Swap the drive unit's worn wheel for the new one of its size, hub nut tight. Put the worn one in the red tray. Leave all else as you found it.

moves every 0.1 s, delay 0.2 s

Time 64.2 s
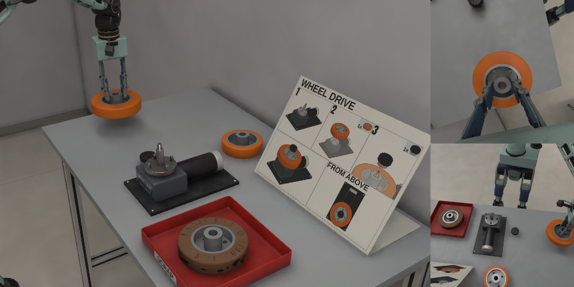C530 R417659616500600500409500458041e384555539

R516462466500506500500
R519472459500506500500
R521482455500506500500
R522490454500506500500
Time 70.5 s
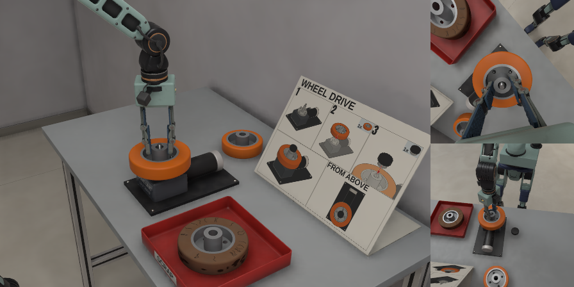C530 R461661527500600500400500495041e398537495

hold
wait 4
R500500500500500500526
hold
hold
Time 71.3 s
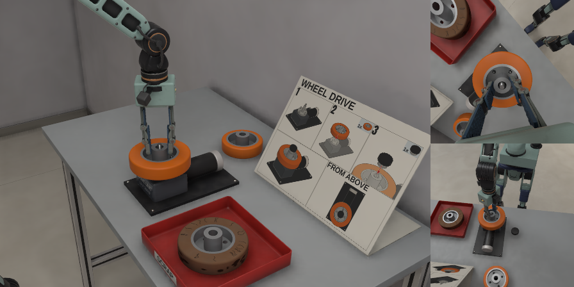C530 R461661527500600500400500495043e398537495

hold
hold
hold
hold
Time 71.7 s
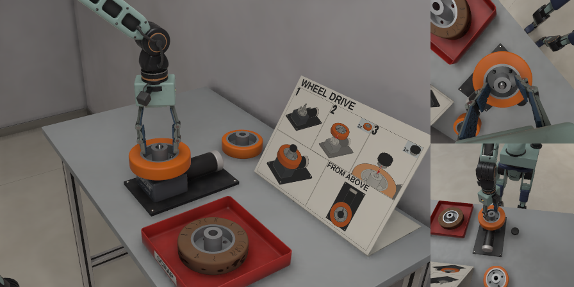C530 R461661527500600500400500495068e399537495

hold
R499494500
R498486500
R497477503500498500500
R496473510500495500500
R492479525500493500500
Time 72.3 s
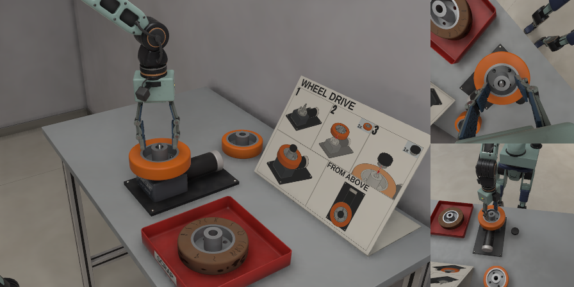C530 R460655528500600500400500494068e396535494

R486491540500491500500
R483498548499490500500
R482501549499490500500
R482507549500490500500
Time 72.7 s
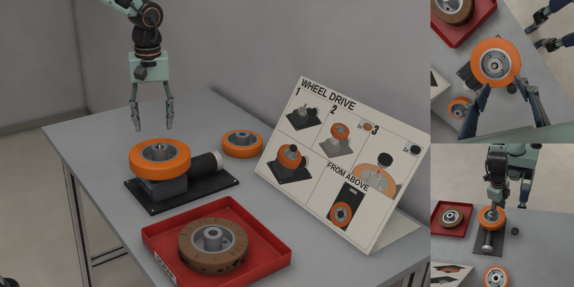C530 R456650540500600500402500483068e393533497

R484515544501490500500
R490528530501490500500
R495538515500491500500
R499540506500492500500
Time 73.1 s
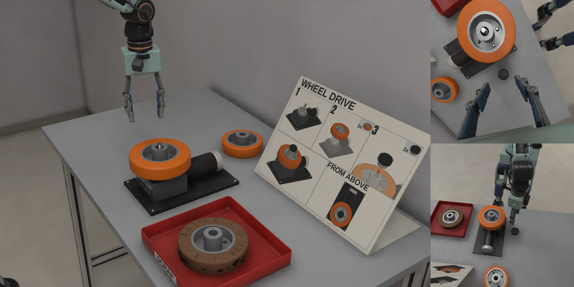C530 R448656561500600500406500466068e395539509

R500536502501493500500
R500530500501495500500
R500524499501496500500
R500518500
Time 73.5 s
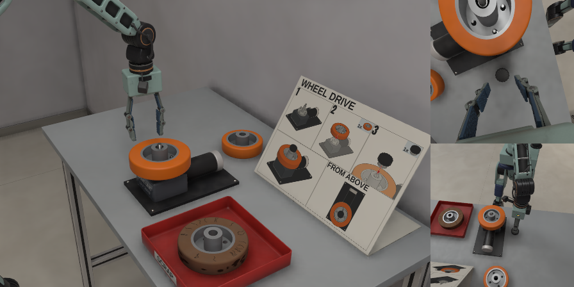C530 R447671563499600500410499457068e400545512

R500514500500499499500
R500508500
R500502500
hold
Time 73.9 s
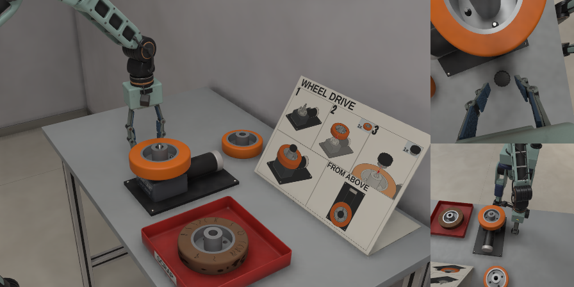C530 R447679563500600500411500454068e403550514

hold
hold
R500508500
R500516500
R501520500
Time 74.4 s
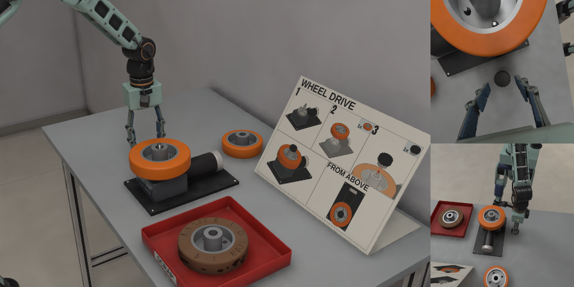C530 R447679563500600500411500454068e403550514

R501519499
R500515499
R500511500
hold
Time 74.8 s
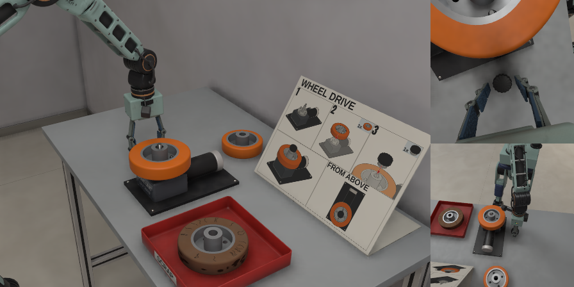C530 R447688562500600500411500454068e405555516

R500502499
hold
R500500500500500500470
hold
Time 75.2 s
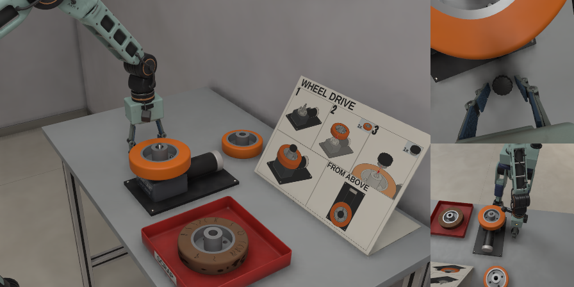C530 R447690562500600500411500454068e406556516

hold
hold
hold
hold
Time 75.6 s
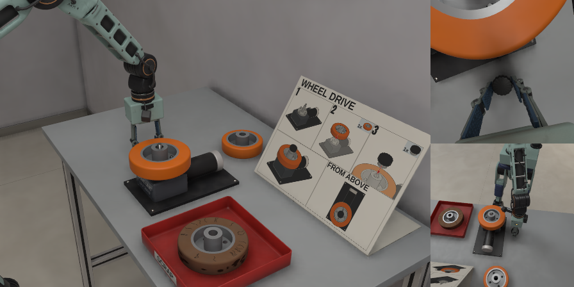C530 R447690562500600500411500454048e406556516

hold
hold
R500491500500498500500
R500482500500496500500
R500474499500491500500
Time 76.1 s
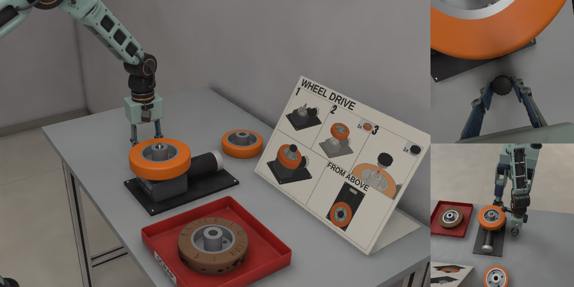C530 R447689562500600500411500454048e406555516

R500469499500486500500
R500465500500483501500
R500464500499482501500
R500464500499482500500
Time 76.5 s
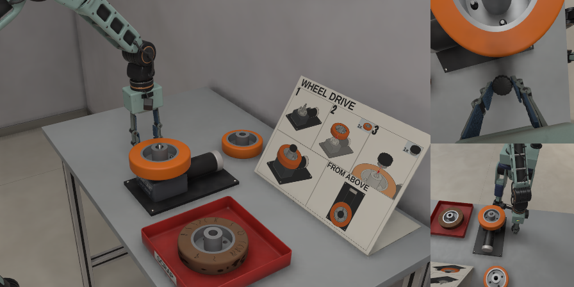C530 R447677562500600500420501440048e403548511

R500465500500483500500
R500465499500483500500
R501465496500482500500
R503468491499482500500
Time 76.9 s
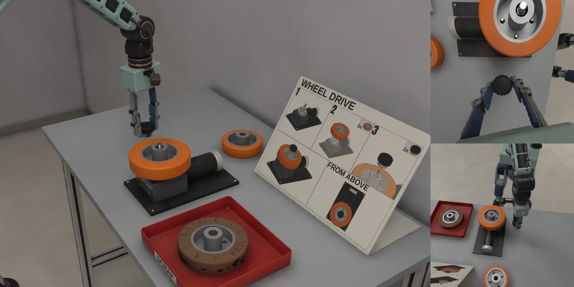C530 R447661562500600500440500420048e399542505

R506472483499483500500
R509481475500483501500
R511489470500483501500
R512495467500482500500
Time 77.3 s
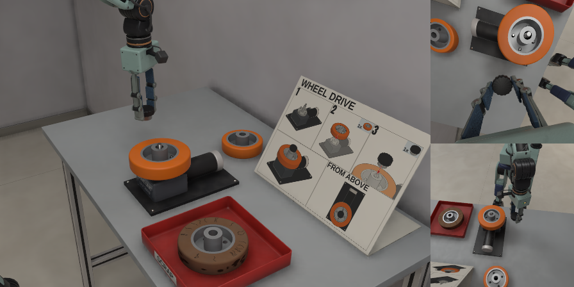C530 R449649558501600500460500408048e397537499

R512499468499482500500
R512500467499483500500
R512501467499483500500
R511501468500484500500
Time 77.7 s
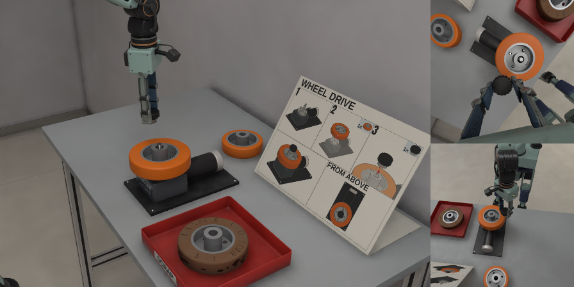C530 R455646543500600500490500400048e398535488

R510502472500486500500
R508507480499490500500
R505512488499494500500
R502512494500497500500
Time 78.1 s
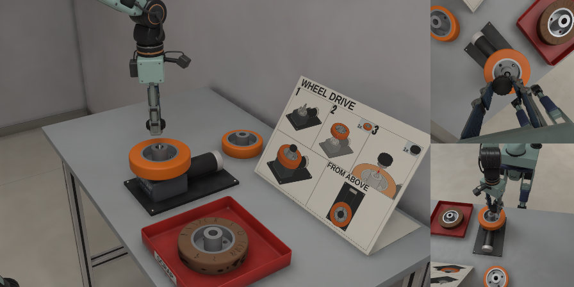C530 R459647531500600500511500401048e399535481

R501508498
R500504500
hold
hold
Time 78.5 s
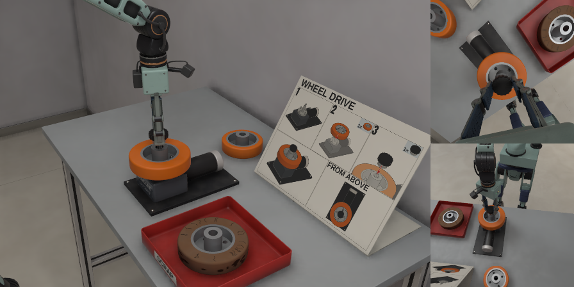C530 R461651527500600500517500402048e401537480

hold
hold
R499501501
R499502501
R500502501
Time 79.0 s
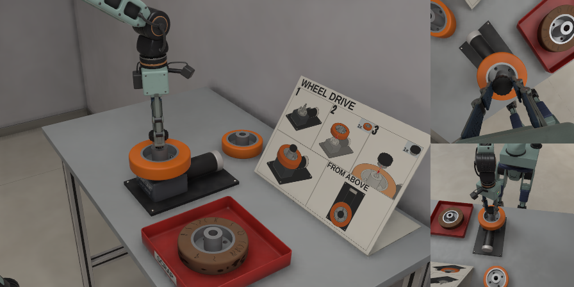C530 R461652527500600500517500401048e401537480

R500500500
hold
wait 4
R500500500500503500500
R500500500500522500500
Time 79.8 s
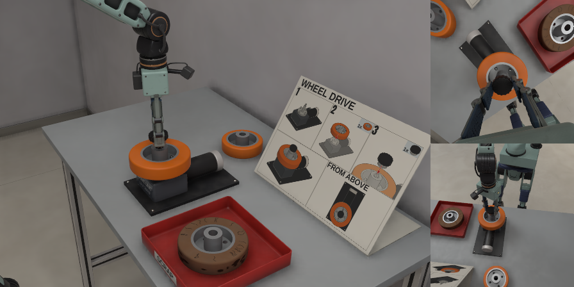C530 R461652528500600500517500401048e401537480

R500501501500542500500
R499501501500551500500
R499501501500552500500
R499501500500552500500
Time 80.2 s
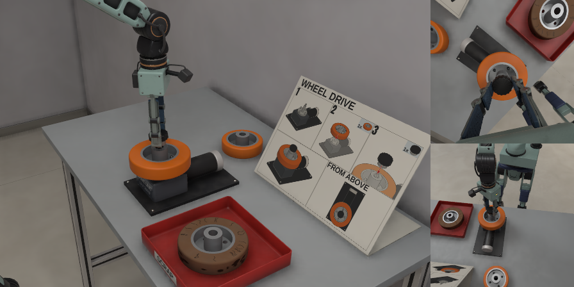C530 R461652528500600500474500403048e399536484

R499501500501552500500
R499501500500553500500
R499501500500552501500
R499501500500552501500
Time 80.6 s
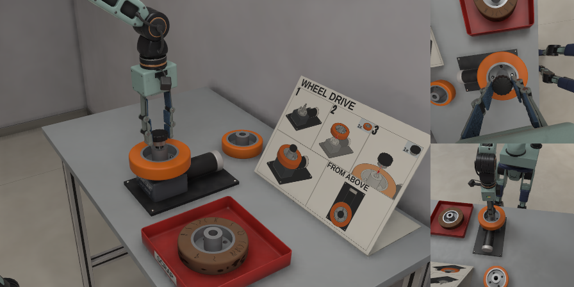C530 R461652528500600501418501443048e397535488

R499501500500553500500
R499501500500552501500
R498501501500552501500
R498501501500552501500
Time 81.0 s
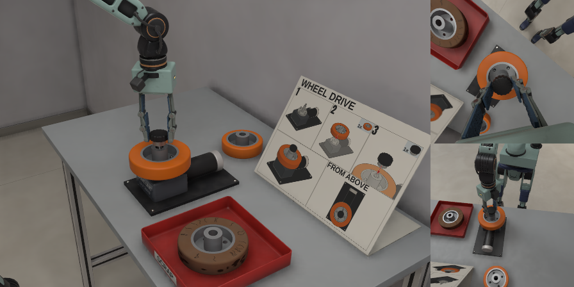C530 R461652528501600500405501530048e394534496

R498501501501552501500
R498501501501552501500
R498501501501553501500
R498501501500552501500
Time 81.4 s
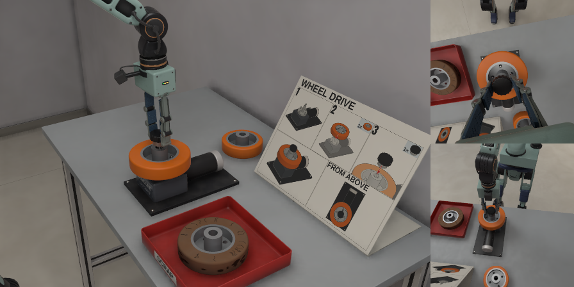C530 R461652527501600500455500589048e392533501

R498501502501552501500
R498501502501552501500
R498501502501552501500
R498501502501552501500
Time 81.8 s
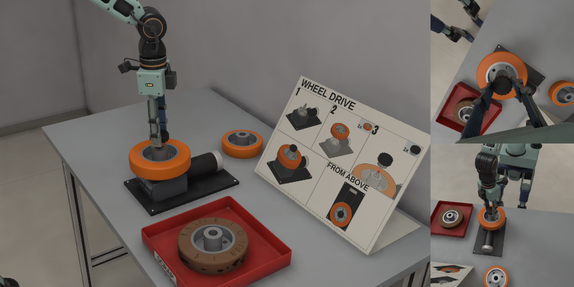C530 R461652527501600500534500594048e389534507

R498500502501553501500
R498500502501552501500
R498499503501552501500
R498499503501551501500
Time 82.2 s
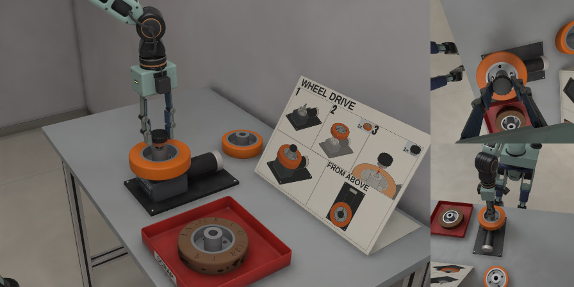C530 R461652527501600500591500540048e387535513

R498499503501553501500
R498499503501553501500
R498499503500548500500
R500499500499530500500
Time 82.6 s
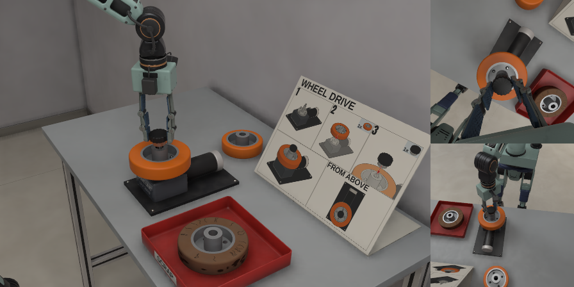C530 R461652527500600500593500462048e385537520

hold
hold
hold
R500499500
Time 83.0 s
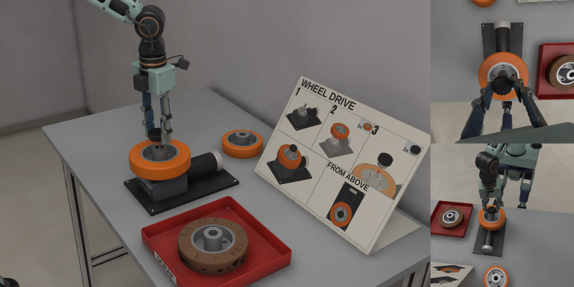C530 R461652528500600500573500432048e384538522

R500498499
hold
R500499500
hold
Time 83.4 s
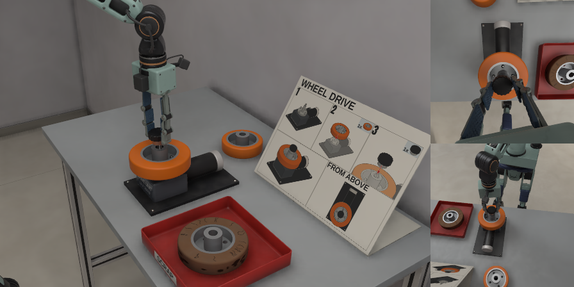C530 R461651528500600500573500432048e384538522

hold
R501501499
R502502498500497500500
R502502499500478500500
R501501500500458500500
R500501500500449499500
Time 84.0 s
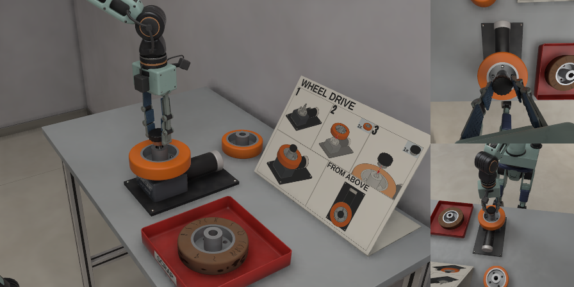C530 R461652527500600499575500433048e384539522

R500501500500448499500
R500501501500447500500
R500501501500446500500
R500501500500445500500
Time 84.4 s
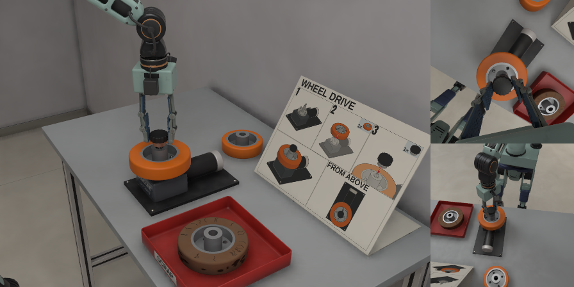C530 R461653527500600500600500497049e386536516

R500500499500444499500
R501500500500444500500
R501499500499444502500
R501499500499445500500
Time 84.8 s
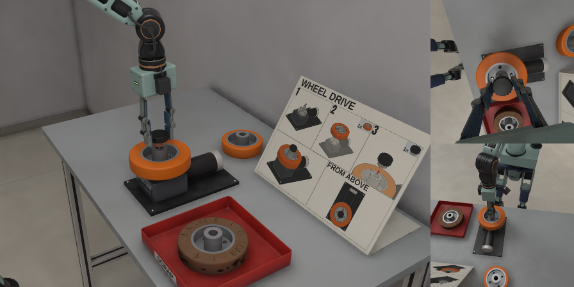C530 R461653528501600500564499577049e389534508

R500499501500445498500
R500499501501443499500
R500499501500443500500
R500499501498444500500
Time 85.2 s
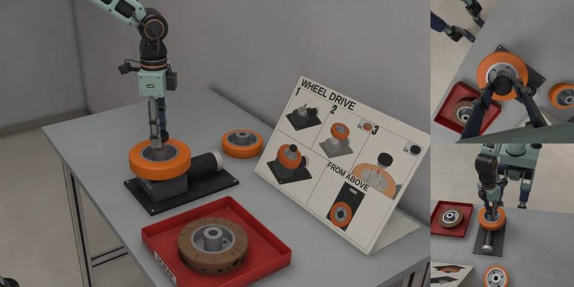C530 R461653527500600499501501600049e391534504

R500499500499443500500
R500498500500444500500
R499498500499443500500
R499499500501444501500
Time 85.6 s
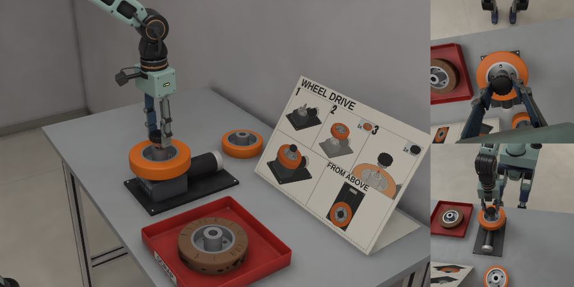C530 R461653527500600499422500563049e394534497

R499499499499444500500
R500499501499444500500
R500499501499444499500
R500499501500442500500
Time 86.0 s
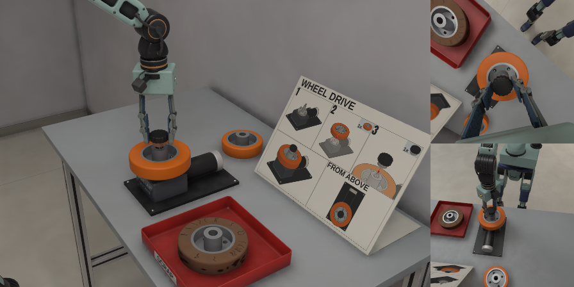C530 R461653527500600500400500496049e396535492

R500499500500445500500
R500499500500445499500
R500499500500444501500
R499499501500444500500
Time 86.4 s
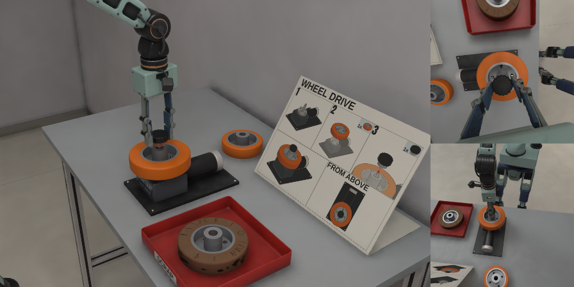C530 R461653527500600499441500419049e400536485

R500499500499447500500
R501499500500466500500
hold
hold
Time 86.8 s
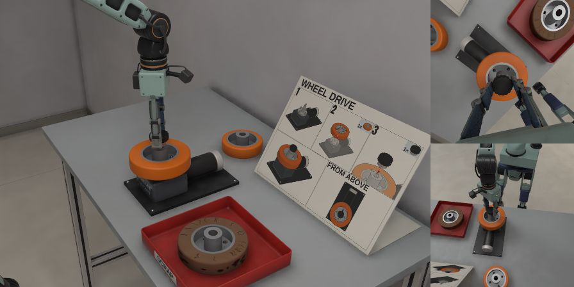C530 R461653528500600500511500401049e402538479

hold
R499500501500519500500
R499501501500541500500
R499501501501551500500
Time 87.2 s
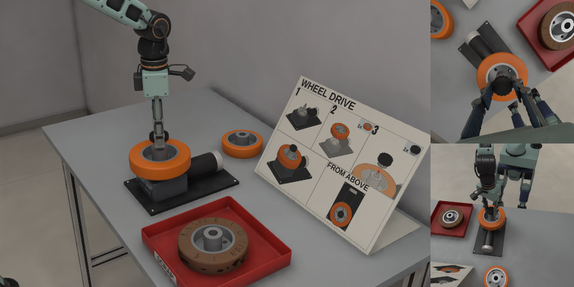C530 R461653528500600500511500401048e402538480

R499501501501553500500
R499501501501553499500
R499501501501554499500
R499501501501553499500
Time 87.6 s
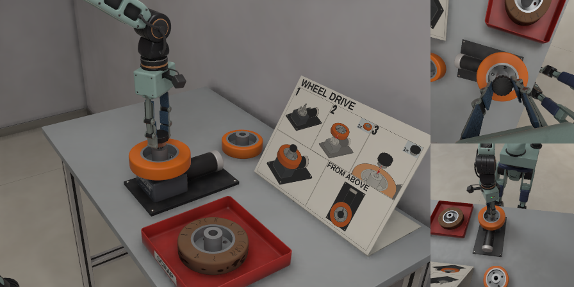C530 R461653527499600499439499421048e399536487

R499501501501553499500
R499501501501553499500
R499501501501554499500
R499501501501553499500
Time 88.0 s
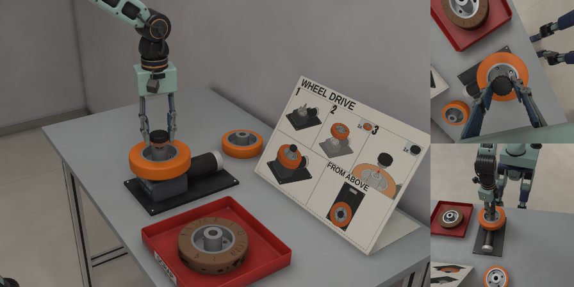C530 R461653527499600499401499489048e397535492

R499501501501553499500
R499501501501553499500e492498517
R500501501500553500500
R500501501500553500500
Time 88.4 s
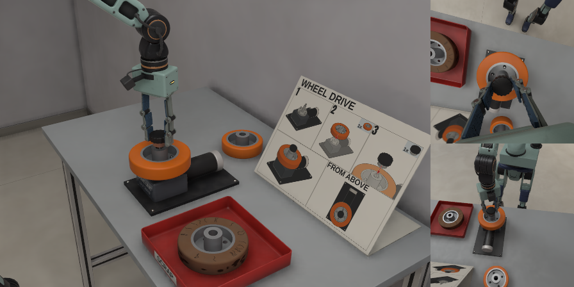C530 R461653527499600500417499556048e395534497

R499501501501553500500
R499501501501553500500
R499501501501553500500
R499501501501553500500
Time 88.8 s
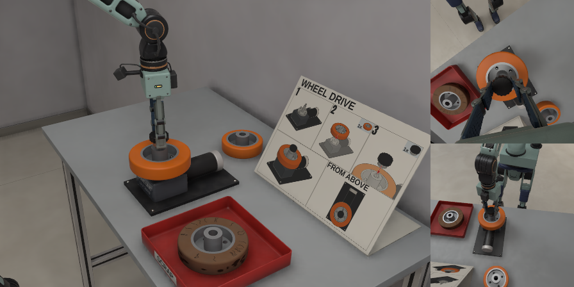C530 R461653527500600500483500599048e392534503

R499501501501553500500
R499500501501552500500
R499500501501553500500
R499500501501553500500
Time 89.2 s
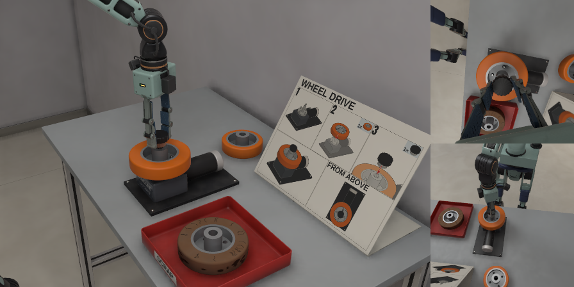C530 R461653527500600499567501574048e389535511

R499499501501552500500
R499499501501552499500
R499499501501553499500
R499498501501553499500
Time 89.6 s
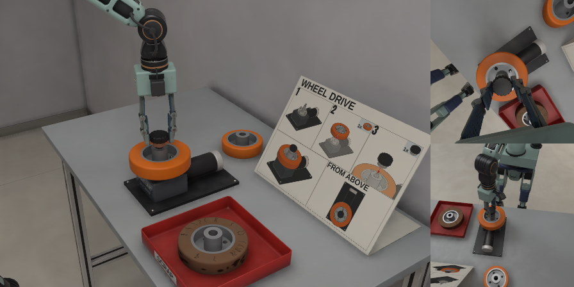C530 R461653527499600499600501503048e387537517

R499498501501550500500
R499498501500531500500
hold
hold
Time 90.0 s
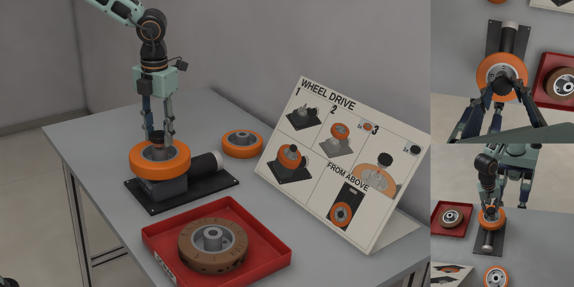C530 R461653527500600500579500439048e385539522

R499498501500500500500
R499498501500500500515
R499499501500500500511
R499500500500496500500
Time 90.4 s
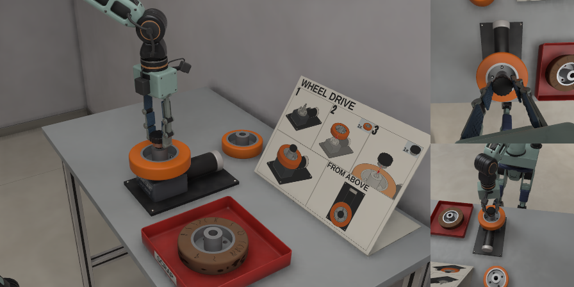C530 R461653527500600500573500432048e385539523

R500501499500477500500
R500501499500458500500
R500500499500449500500
R500500499500447499500
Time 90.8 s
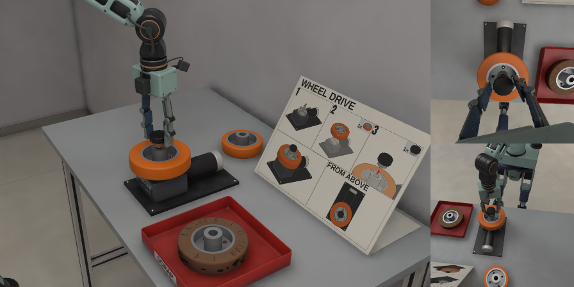C530 R461653528500600500587500451059e385538520

R500499500500448499500
R500500500499448500500
R501500500499448500500
R500500500500448500500
